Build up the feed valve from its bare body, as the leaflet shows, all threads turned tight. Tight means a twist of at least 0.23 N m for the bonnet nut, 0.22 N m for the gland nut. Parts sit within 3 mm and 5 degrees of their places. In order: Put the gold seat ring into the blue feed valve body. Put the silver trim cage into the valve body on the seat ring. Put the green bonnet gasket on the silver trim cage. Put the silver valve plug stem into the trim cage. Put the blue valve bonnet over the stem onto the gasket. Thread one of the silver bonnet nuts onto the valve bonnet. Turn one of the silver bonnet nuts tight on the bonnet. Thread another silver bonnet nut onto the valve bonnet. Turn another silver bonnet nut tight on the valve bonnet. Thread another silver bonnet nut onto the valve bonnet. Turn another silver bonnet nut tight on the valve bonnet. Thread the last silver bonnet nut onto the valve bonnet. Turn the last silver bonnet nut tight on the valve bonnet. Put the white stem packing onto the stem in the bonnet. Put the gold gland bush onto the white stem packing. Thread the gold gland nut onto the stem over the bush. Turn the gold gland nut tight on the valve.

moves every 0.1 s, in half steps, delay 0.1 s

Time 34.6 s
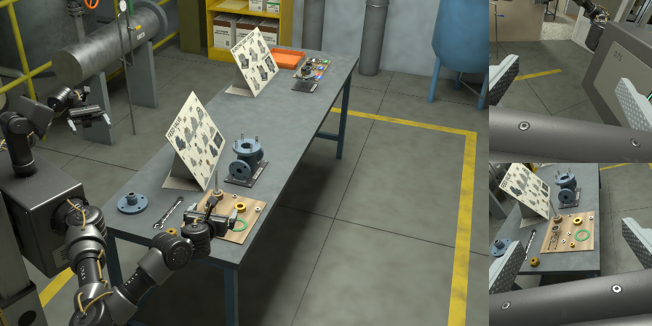C534 R475736545518529594598504480110e411742445 L362728648546507411411495454110e278765714

hold
R500496500 L500496500
R500488500e500490500 L500490500e500490500
R500478500e500478500 L500478500e500478500
R500468500e500466500 L500468500e499466499
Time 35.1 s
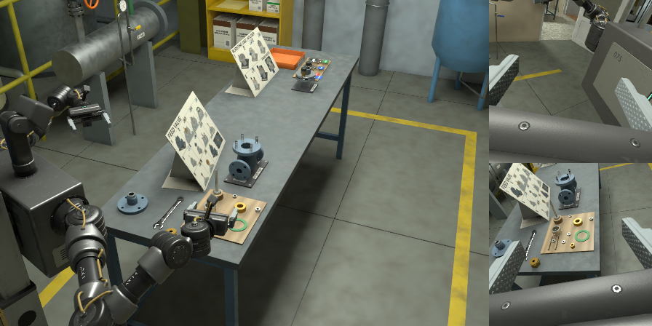C534 R475734545518529594598504480110e411741445 L362726648546507411411495454110e278765714

R499460499e500458500 L499458499e499458499
R499452499e500452500 L499452499e500452500
R500442500e501448501 L500442500e504448501
R499442501e501448501 L500442500e504448501
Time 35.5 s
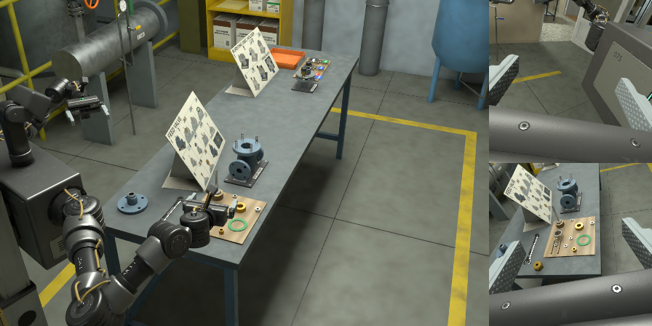C534 R475724544518529594598504480110e411732445 L362716648546507411411495454110e278756714

R499454501e500454500 L499454501e500454500
R500454500e500454500 L499454501e500454500
R500452500e500454500 L500452500e500452500
R500454500e500454500 L500454500e500454500
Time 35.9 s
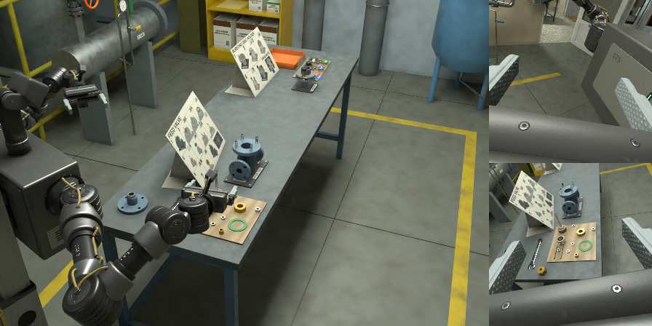C534 R475713545518529594598504480110e412722445 L362705648546507411411495454110e279746714

R500456500e500456500 L500456500e500456500
R500456500e500456500 L500456500e500456500
R500456500e500456500 L500456500e500456500
R500454500e500454500 L500456500e500456500
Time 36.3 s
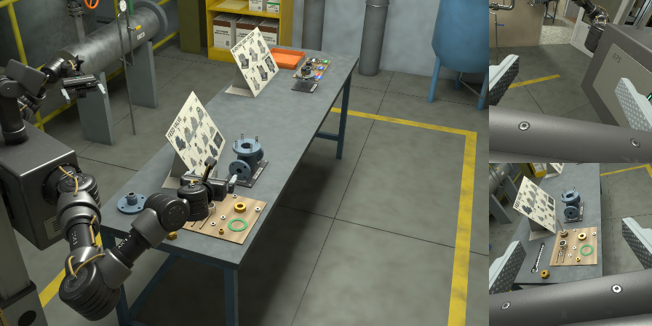C534 R475704545518529594598505480110e412712445 L362696648546507411411495454110e279736714

R500456500e500456500 L500458500e499456499
R500456500e500456500 L500456500e499456499
R500454500e500454500 L500454500e500454500
R500454500e500454500 L500454500e500454500
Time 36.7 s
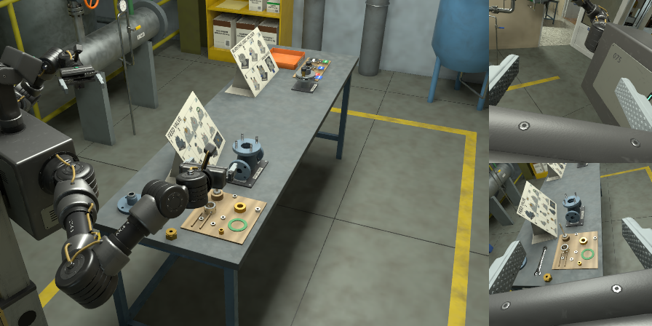C534 R475695545518529594598504480110e412703445 L362687648546507411411495454110e279726714

R500456500e500456500 L500454500e500454500
R500458500e499456499 L499458501e497456500
R500464500e499460499 L500464500e496462499
R499474501e496468499 L500474500e496470499
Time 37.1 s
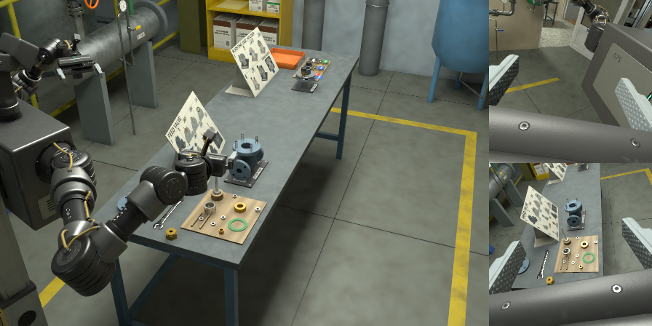C534 R475685544517529594598504480110e412693445 L362677648546507411411495454110e278717714

R499486501e499480499 L500486500e499482499
R500494500
hold
hold
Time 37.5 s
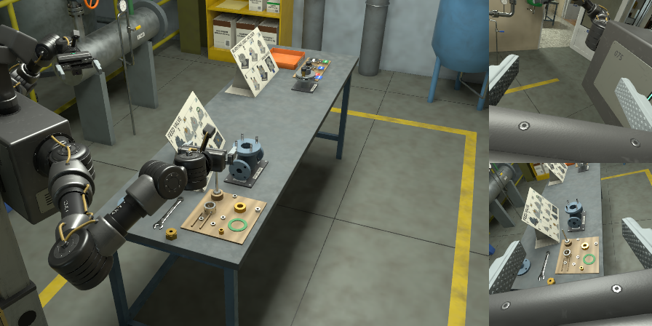C534 R475683545518529594598505480110e411688445 L362675648546507411411495454110e278713713

hold
L499498499
B500500497
B500500491
B500500483
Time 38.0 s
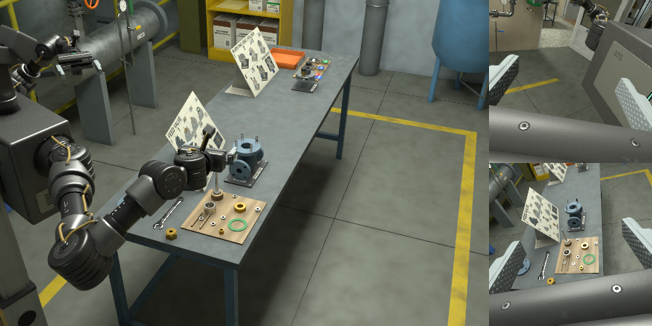C534 R475683544518529594598504480110e411689445 L363675648545507411411495454110e278713714

B500500475
R500500497 L501498499 B500500468
R498500496 B500500461
B500500455
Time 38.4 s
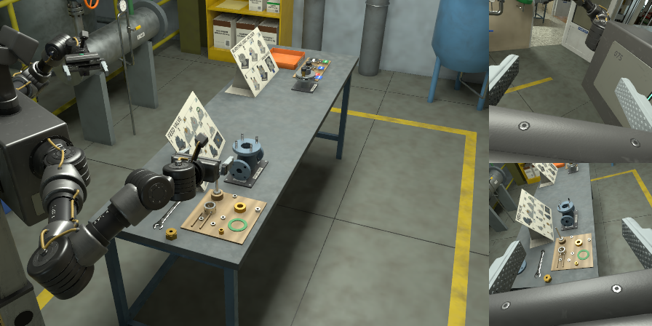C534 R473683532525529592596505472110e403689439 L369675645538507408408495462110e289713716

B500500449
B500500443
R500498497 L501500499 B500500437
B500500433
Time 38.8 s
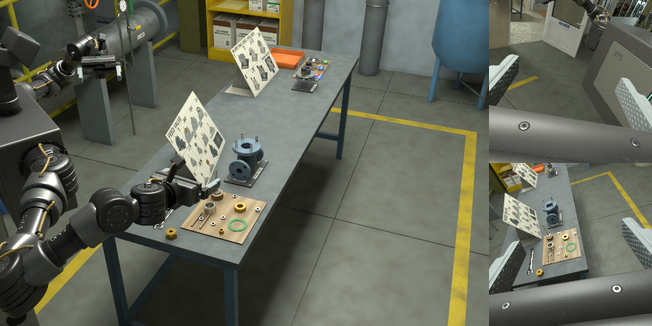C534 R465683508540529587590504457110e382689428 L381675636523507403403495477110e312713719

R500500497 B500500429
B500500426
B500500422
B500500420
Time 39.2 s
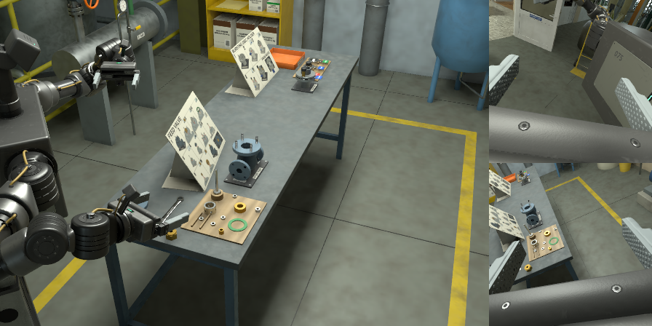C534 R449683478558529576579505439110e352689418 L396675621501507400400495499110e345713718

B500500417
B500500417
B500500415
B500500416
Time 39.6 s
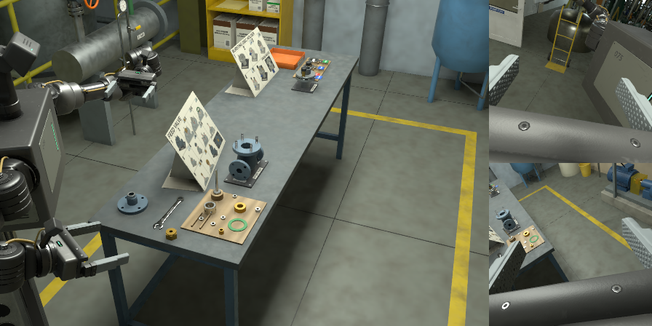C534 R424683449575529560561505421110e315689415 L407675601476507403403495523110e382713708

B500500416
B500500417
B500500419
B500500423
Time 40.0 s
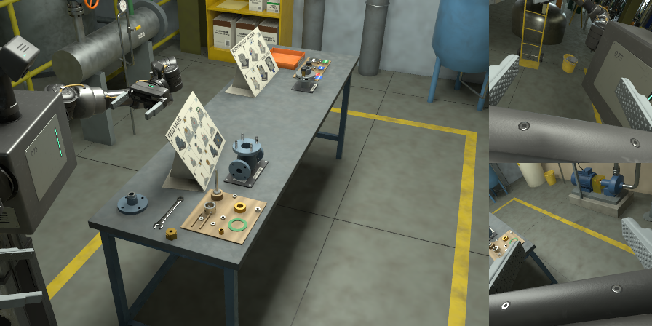C534 R391683427587529539539505408110e278689422 L413675579453507412412495547110e416713688

B500500425
B500500429
B500500434
B500500439
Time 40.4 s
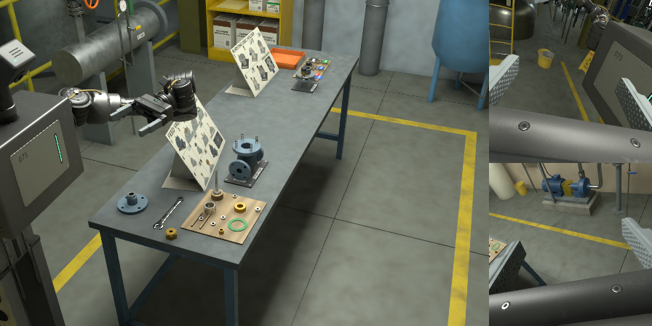C534 R359683415594529519518505402110e246689436 L414675558435507425424495565110e441713663

B500500444
B500500450
R501500501 B500500456
B500500462
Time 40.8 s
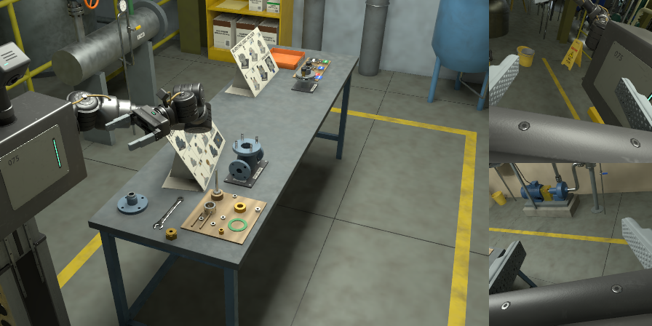C534 R334683411596529503502505400110e225689450 L412675543423507436436495577110e456713642

L500500503 B500500469
B500500476
R501498501 B500500483
R504498501 L501500501 B500500492
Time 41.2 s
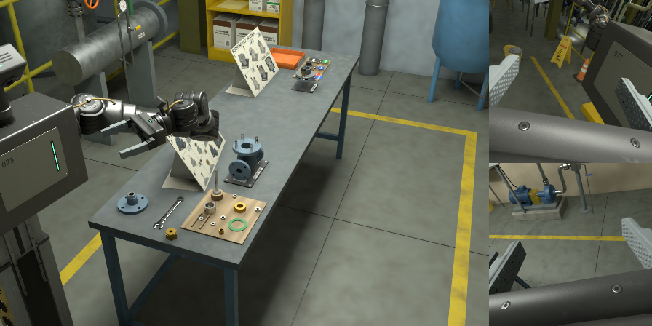C534 R321683410596529495493505400110e215689460 L409675535418507443443495582110e463713628

hold
hold
hold
hold
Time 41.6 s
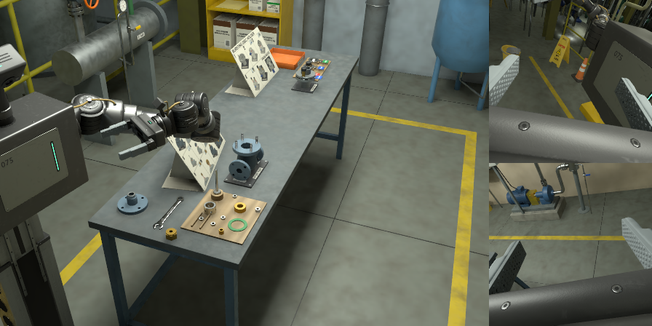C534 R320683410595529494492504400110e213689461 L409675535417507444444495582110e464713626

hold
B501500500
B506500500
B513500500
B521500500
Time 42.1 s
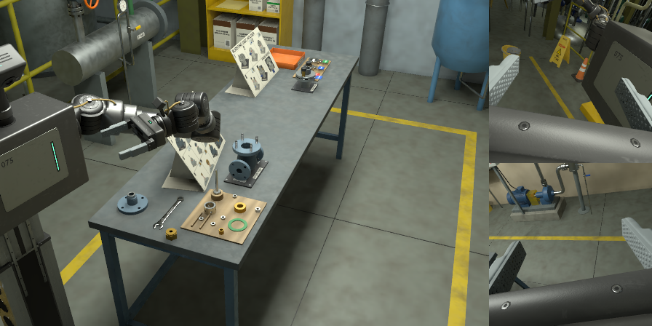C534 R320682410596529494492504400110e214688461 L410675534418507444444495582110e464713626

B528500500
B536500500
B542500500
B548500501
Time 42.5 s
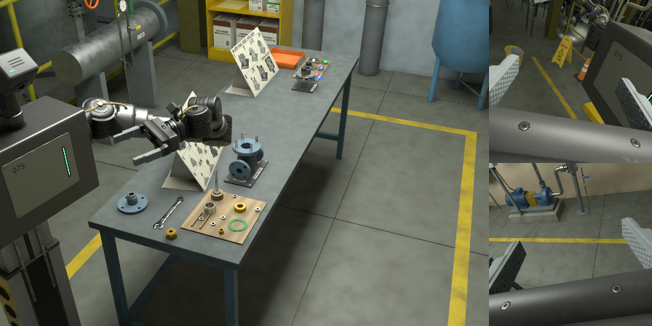C534 R332683402596529494492504400110e224689454 L421675527418507444444495582110e474713619

B553500501
B558500500
B563500500
B565500501
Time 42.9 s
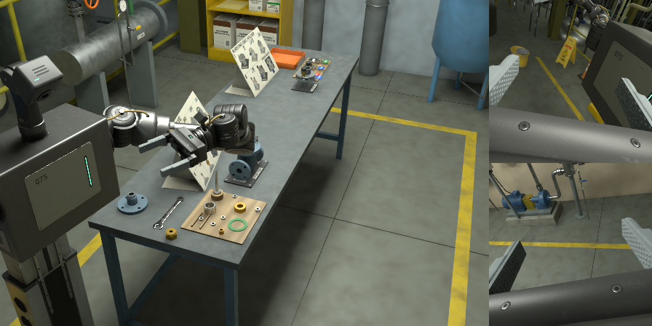C534 R352682389596529494492504400110e243689441 L441675513418507444443495582110e493713607

B569500501
B570500500
B572500500
B572500501
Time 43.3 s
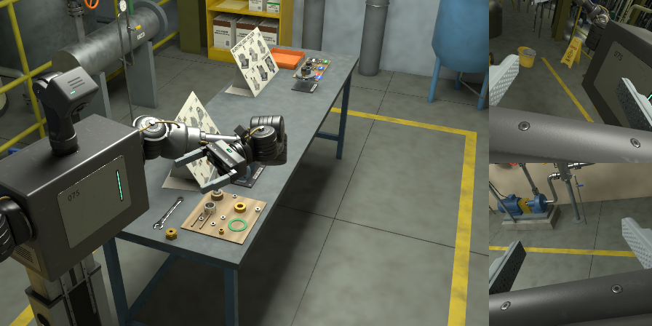C534 R377683372595529494493504400110e267688425 L466675496418507444443495582110e517713590

B571500501
B571500501
B569500501
B566500501
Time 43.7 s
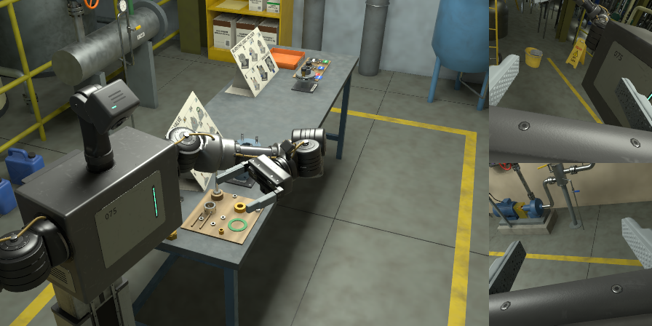C534 R403683354595529495493505400110e293688407 L492675479418507444443495582110e543713573

B563500500
B558500500
B553500500
B548500501
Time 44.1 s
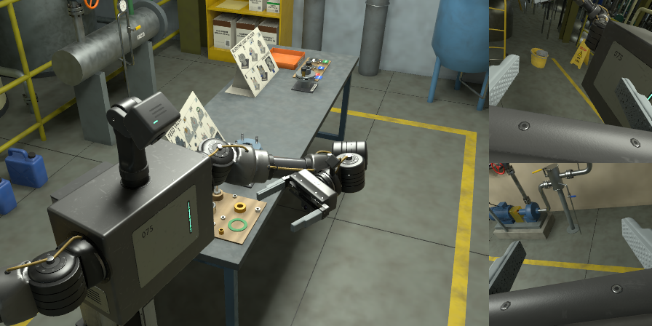C534 R425683339595529495493505400110e316688392 L514675464418507443443495582110e565713558

B542500501
B535500500
B528500500
B522500500
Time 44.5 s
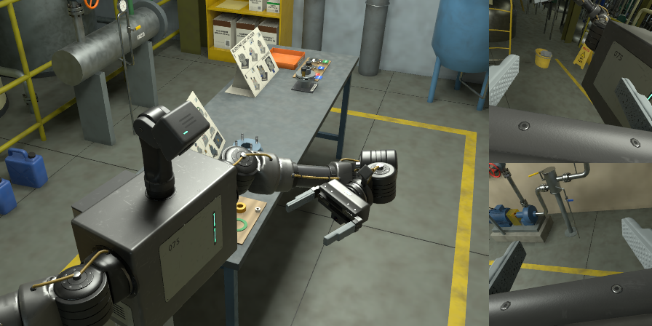C534 R440683329595529495493505400110e331688381 L529675454418507443443495582110e580713548

B514500500
B506500500
B502500502
B504500505
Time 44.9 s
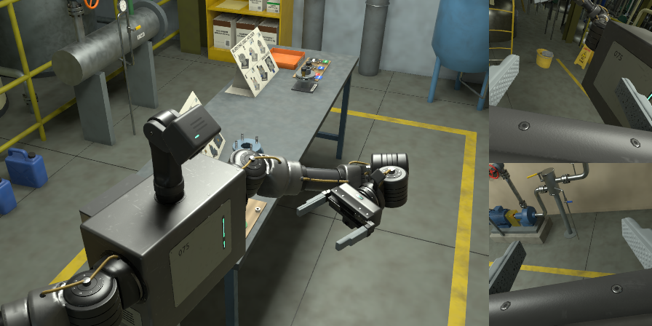C534 R444683326595529495493505400110e337688377 L533675452418507443443495582110e586713544

B507500510
B511500515
B514500520
R507500498 B518500525
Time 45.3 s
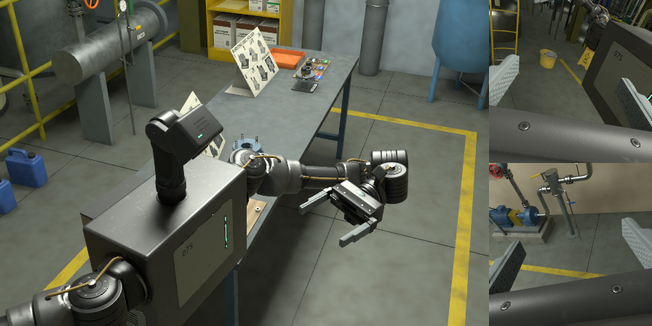C534 R452683325596529498497504400110e342689373 L536675453420507440440495580110e586713546

B521501529
L500500503 B524501533
R501500501 B527501537
B530501540
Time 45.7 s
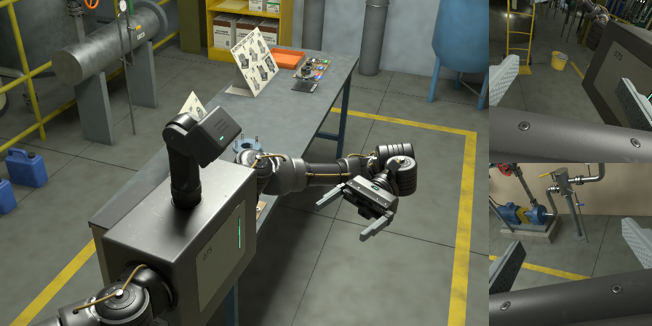C534 R474682322595529507506504400110e360688359 L546675457426507433433495574110e588713554

B533502545
B536502550
R504500501 L503500503 B539502552
B542502555
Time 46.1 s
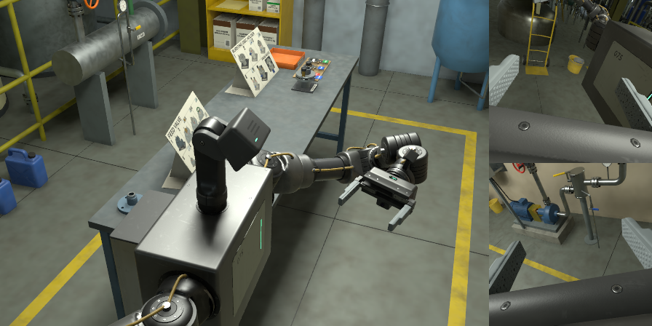C534 R510683320593529520520505402110e389688342 L562675464436507424423495564110e589713566

B544503560
R504500501 B546503564
B549503567
B551503568
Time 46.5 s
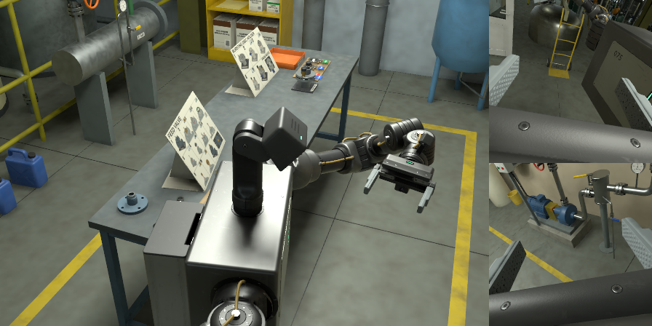C534 R556683325588529537538505407110e432688325 L580675477451507413413495549110e588713581

B553504571
R499498504 B556504576
B556504575
B558505579
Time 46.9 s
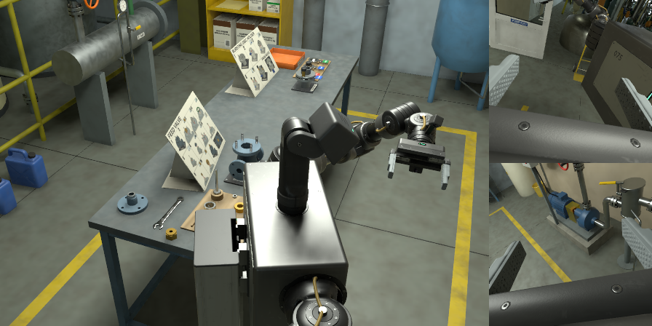C534 R608683343578529556557505418110e486688315 L598675496471507404404495528110e583713599

B559505581
B560505580
B562505581
B561505583
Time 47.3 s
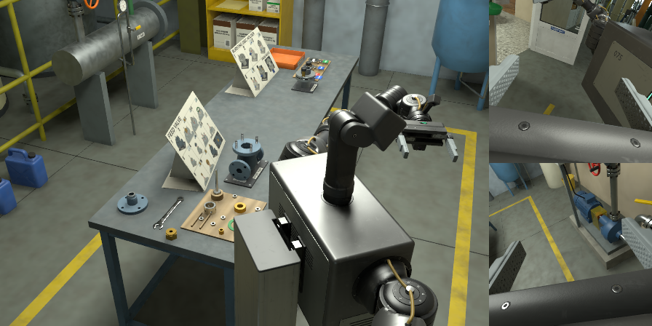C534 R661683376562529573576505435110e548688319 L613675522496507400400495504110e573713618

B562505584
R497498503 B563506586
B563506586
B564506585
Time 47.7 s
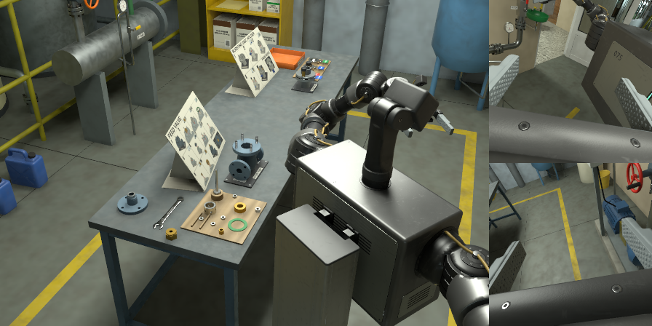C534 R705683424540529587590505457110e611688339 L622675552522507403403495477110e558713634

B564506584
B564506586
B562506584
B562506583
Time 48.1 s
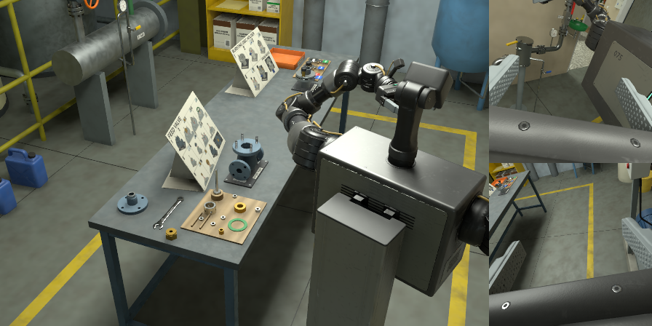C534 R737683482516529594598505482110e668688376 L622675584547507412412495453110e539713647

B561506581
B561505579
B559505576
B557505575
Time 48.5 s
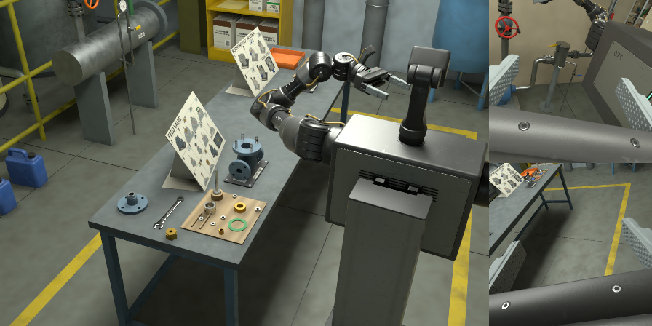C534 R751683544492529595600505507110e712688425 L614675614568507427427495432110e517713653

B557505574
B554504569
B553504568
B550503564
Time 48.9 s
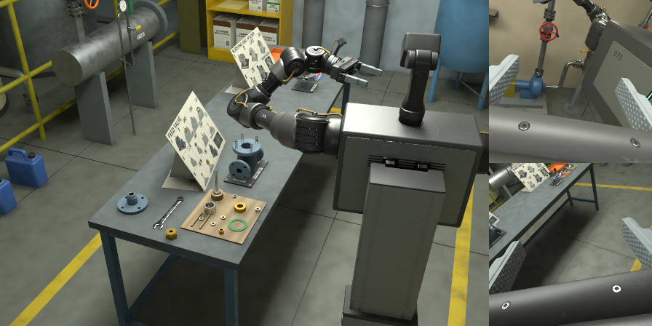C534 R749683603469529591595505531110e740688479 L600675638583507445445495417110e497713654

B550503562
B547503559
B544503557
R498498496 B542502553
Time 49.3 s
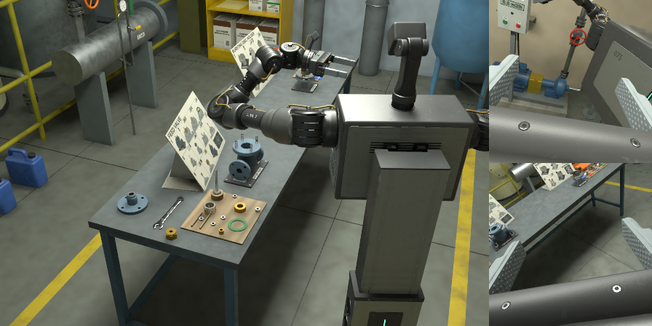C534 R737683652452529583587505549110e753688529 L584675657592507463463495407110e480713651

B539502549
B536502546
B534502543
B531501538
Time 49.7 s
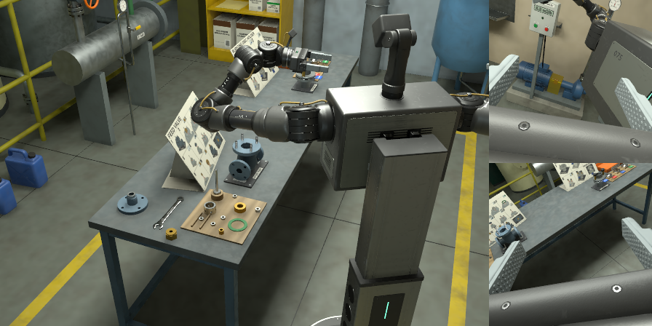C534 R720683689439529574578505563110e756688571 L569675668597507478478495402110e466713646

B528501533
B525501529
B522500526
B518500521
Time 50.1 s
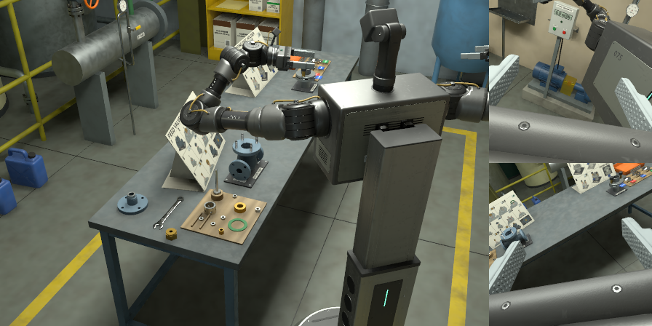C534 R706683712431529567571505571110e754688601 L557675676599507489489495401110e457713641

B515500520
R503500497 B512500517
R504500496 L501500499 B509500513
B505500508
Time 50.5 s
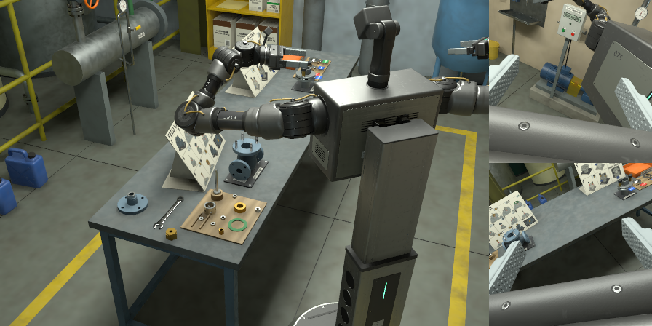C534 R698683723428529563567505574110e752688617 L551675679600507494495495400110e453713639

hold
hold
L503498497
hold
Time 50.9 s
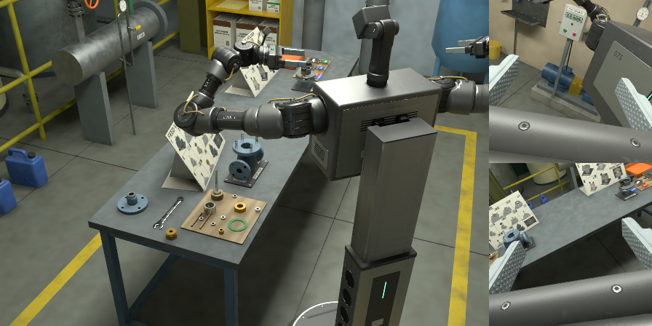C534 R697683724427529562566505575110e751688619 L550675679600507495495495400110e452713639

hold
hold
hold
hold
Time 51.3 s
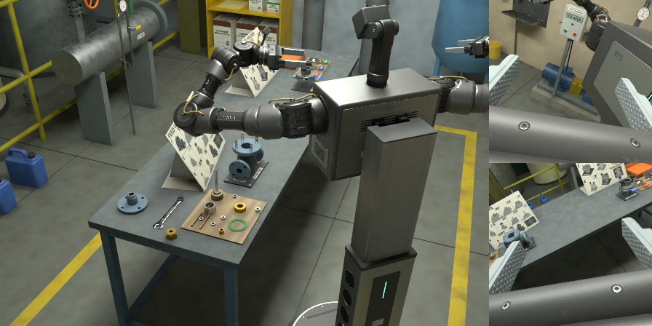C534 R697683725427529562566505575110e751688620 L550675679600507495496495400110e452713639

hold
B500500504
B500500518
B500500536
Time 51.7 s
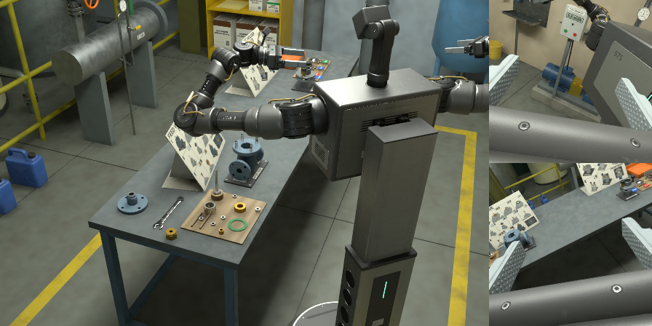C534 R696683725427529562565505576110e751688620 L550675678600507496496495400110e452713638

R494500500 L496500499 B500500551
R493498502 B500500560
B500500563
L499500499 B500500558
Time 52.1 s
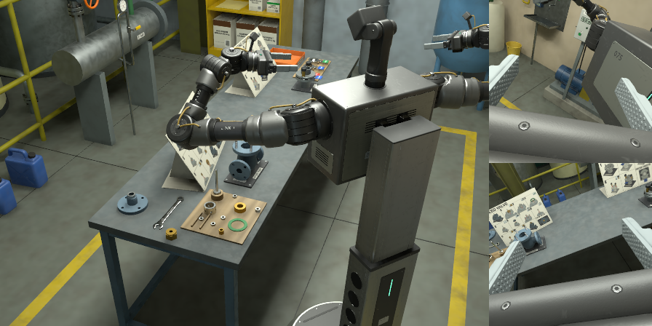C534 R674683739418529549553504585110e747688641 L538675669599507512512495401110e448713617

B500500548
B499500532
R504500498 B499500515
R505500497 L504500501
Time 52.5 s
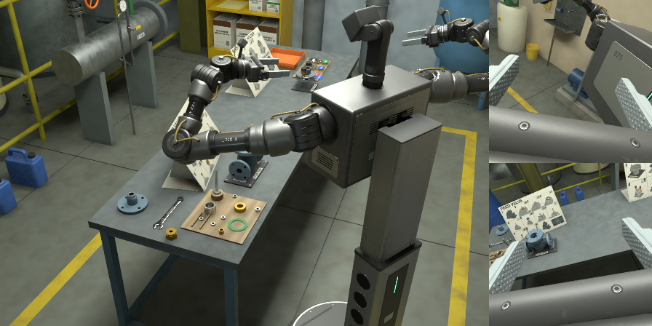C534 R657683747412529539541504591110e740688662 L530675661597507524525495403110e448713594

hold
hold
hold
hold
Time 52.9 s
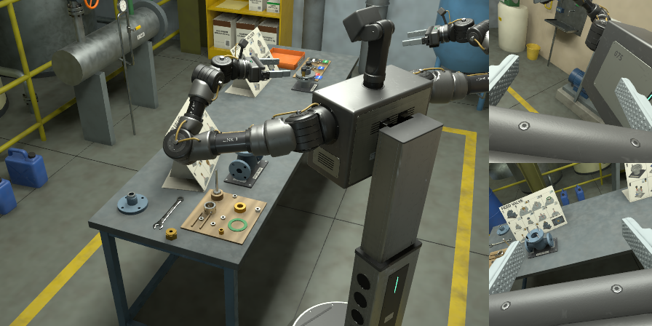C534 R657683747412529538541505591110e740688662 L530675661597507524525495403110e448713593

hold
hold
hold
hold
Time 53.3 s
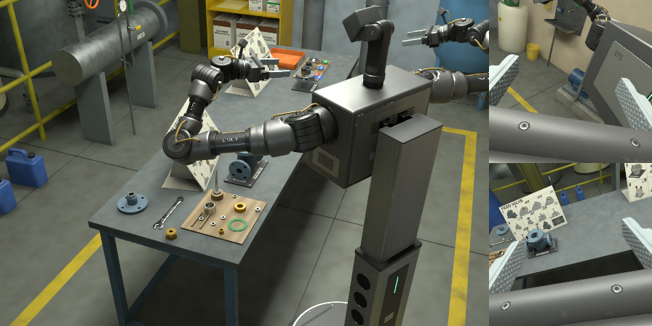C534 R657683747412529539542504591110e740688662 L530675661597507524524495403110e448713594

hold
L492526501495496503500
L484556500489492509494
L476584500482486514500
L470600500477482517485
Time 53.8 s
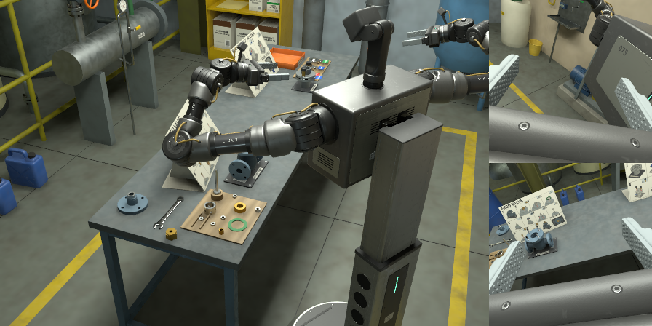C534 R657683747412529539542505591110e740688662 L529680661596511526527492404110e447713590

L467610501471478520500
L467612501469474523489
L469612502469470523500
L468612503470466524491
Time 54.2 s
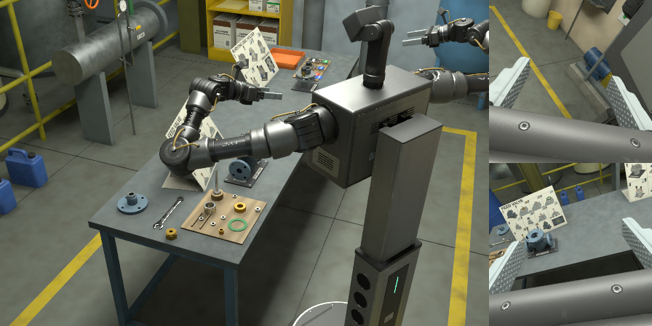C534 R657683747412529539542504591110e740688662 L522703661588529537544479413084e447713579

L466614502468462525500
L465612501468460525492
L466612499470458524500
L465612501472456523497
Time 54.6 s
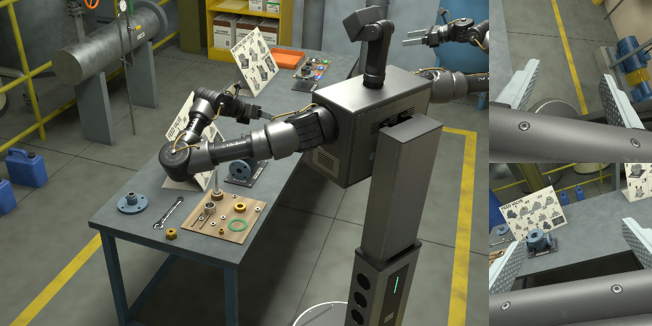C534 R657683747412529539542504591110e740688662 L516726662570552549569470434067e447713573

L465610501474454523500
L467608501476454521500
L469608499479452521500
L467608501481452521500e508528534
